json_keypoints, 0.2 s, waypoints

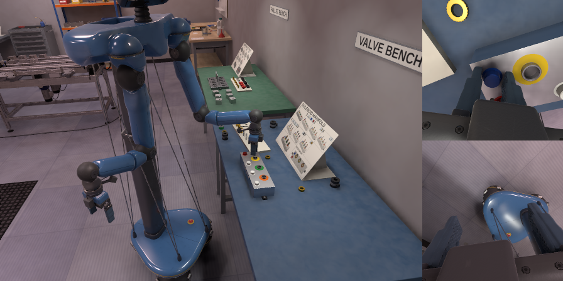R 43 -514 114, 0 0 -100, -99 12 0, 94. L 504 210 75, 0 0 -100, 0 -100 0, 30. Base. Camera 798 -1105 959, -33 79 -52, 93 37 -3
{"right": {"points": [43.7, -513.8, 233.7, 100.0, -520.4, 113.5, -13.2, -506.9, 113.8]}, "left": {"points": [504.0, 209.5, 194.8, 504.3, 184.6, 74.7, 504.2, 234.7, 74.8]}, "base": [0.0, 0.0, 0.000]}

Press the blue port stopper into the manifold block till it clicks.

{"right": {"points": [43.8, -513.7, 233.6, 100.0, -520.3, 113.5, -13.1, -506.7, 113.8]}, "left": {"points": [504.4, 209.7, 194.6, 504.4, 181.9, 74.6, 504.4, 237.5, 74.6]}}
